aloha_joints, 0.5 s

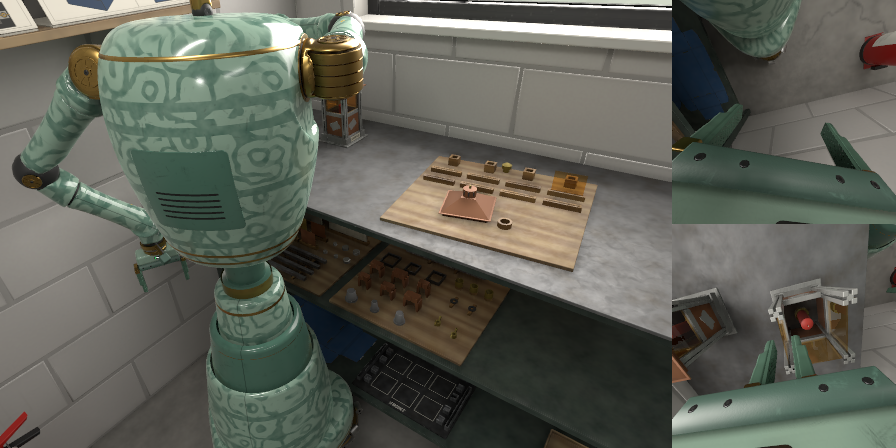R joints 96 1 -98 57 128 -103 26, 547 -1 1058, 0 0 -100, -88 48 0, 22. L joints -10 52 -55 97 33 -55 104, 131 324 646, 1 1 -100, -56 83 0, 110. Torso joints 402. Base. Camera -817 -393 1497, 82 16 -54, 16 -99 -6
[-0.169, 0.903, -0.956, 1.687, 0.579, -0.954, 1.809, 1.00, 1.682, 0.022, -1.704, 0.992, 2.231, -1.789, 0.451, 0.20, 0.402, 0.000, 0.000, 0.000]

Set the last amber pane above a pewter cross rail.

[-0.169, 0.903, -0.956, 1.687, 0.579, -0.954, 1.809, 1.00, 1.741, 0.020, -1.682, 0.984, 2.303, -1.863, 0.478, 0.20, 0.402, 0.000, 0.000, 0.000]
